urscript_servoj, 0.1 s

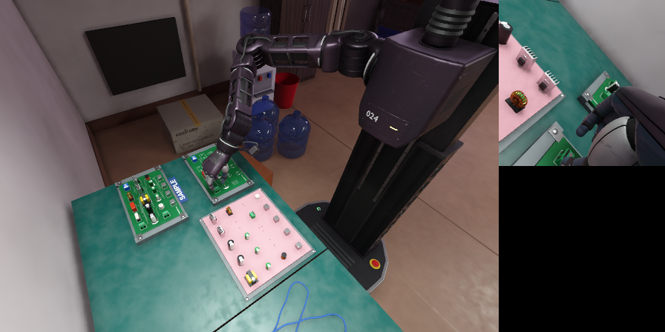R joints 77 63 -105 112 36 -45 65, 493 -225 52, 2 0 -100, 99 16 2, 15, tips 13 20 104, 13 59 106, 5 36 61, -9 34 53, -19 34 49. Torso joints 631. Base. Camera 682 225 640, -39 -57 -73, -83 56 1
servoj([1.3392, 1.0977, -1.8341, 1.9489, 0.6226, -0.7822, 1.1375])
rq_move(208)
set_thumb([0.013, 0.020, 0.104])
set_index([0.013, 0.059, 0.106])
set_middle([0.005, 0.036, 0.061])
set_ring([-0.009, 0.034, 0.053])
set_little([-0.019, 0.034, 0.049])
set_torso([0.631])
set_base([0.000, 0.000, 0.0000])

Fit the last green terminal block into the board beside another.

servoj([1.3799, 1.0987, -1.8680, 1.9511, 0.7139, -0.6856, 0.9532])
rq_move(206)
set_ring([-0.009, 0.034, 0.055])
set_little([-0.018, 0.034, 0.049])
set_base([0.000, 0.000, 0.0001])
